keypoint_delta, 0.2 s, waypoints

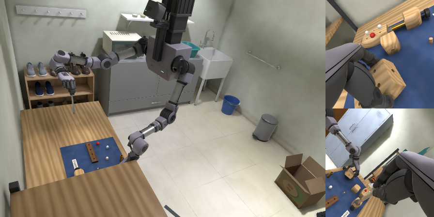R -443 789 1245, 25 88 -41, 71 -46 -54, 0, tips 15 40 124, 21 54 125, 5 55 125, -12 43 56, -28 40 51. L -53 1126 942, -6 100 4, 64 1 77, 73, tips 15 -5 124, 25 -93 128, 5 -93 126, -15 -91 121, -31 -61 109. Base. Camera 1200, 10 54 84, 98 -18 0

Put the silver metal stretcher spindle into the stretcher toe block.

R500500500t500519493i499492497m500485491r500500500l500500500 L522486481461495513481495535t502464494i499513502m500512500r500503500l499499500 B500500500
